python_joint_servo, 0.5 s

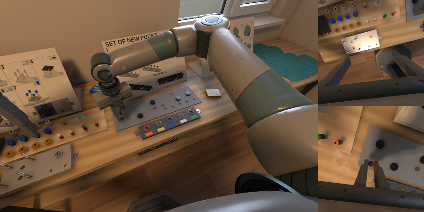R joints 94 12 -100 105 -89 80 -105, 521 34 810, 0 0 -100, 29 -96 0, 17. L joints 111 62 -80 135 117 -103 77, 388 297 1014, 0 0 -100, 0 -100 0, 128. Torso joints 586. Camera 129 -20 1307, 62 -19 -76, -29 -96 0
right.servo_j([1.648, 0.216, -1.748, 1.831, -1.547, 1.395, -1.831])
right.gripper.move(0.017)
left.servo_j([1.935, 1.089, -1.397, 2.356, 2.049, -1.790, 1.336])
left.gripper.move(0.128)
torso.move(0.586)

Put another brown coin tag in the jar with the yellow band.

right.servo_j([1.689, 0.486, -1.780, 2.130, -1.565, 1.388, -1.803])
right.gripper.move(0.012)
left.servo_j([1.937, 1.089, -1.396, 2.354, 2.051, -1.792, 1.335])
torso.move(0.585)
